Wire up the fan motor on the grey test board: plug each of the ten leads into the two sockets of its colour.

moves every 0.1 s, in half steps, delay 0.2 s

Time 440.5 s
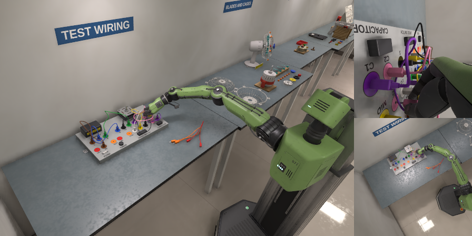C538 R467725550431566529457494410001t515535624i516557625m507545563r490543556e571671531

R500508500500502500500
R500508500500502500500
R500506500500502500500
R500506500500502500500t502515495i503486495
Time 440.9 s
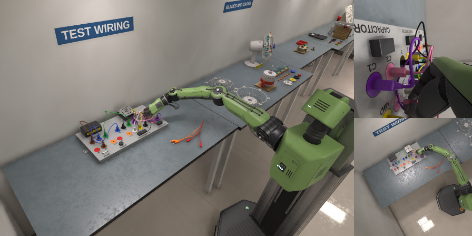C538 R467726550432566530455494411001t515535624i516557625m507545563r490543556e572671531

R500506500t502518494i503483493
Rt503520493i504480492
Rt503522491i503478490
Rt504524490i502475488
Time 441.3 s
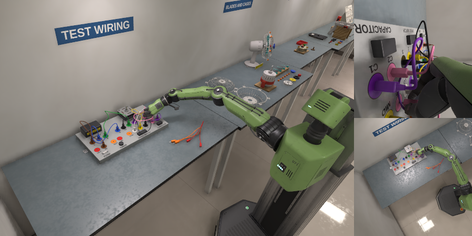C538 R467727550432566531454494412000t514536624i517557626m507545563r490543556e572672531

Rt508525489i496474486
Rt507525489
Ri504473487
hold
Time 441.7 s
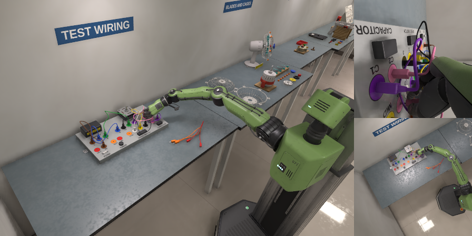C538 R467727550432566531454494412000t509537623i517556625m507545563r490543556e572672531

hold
R500506502500504500500
R500510502498508500500
R499514504498508500500
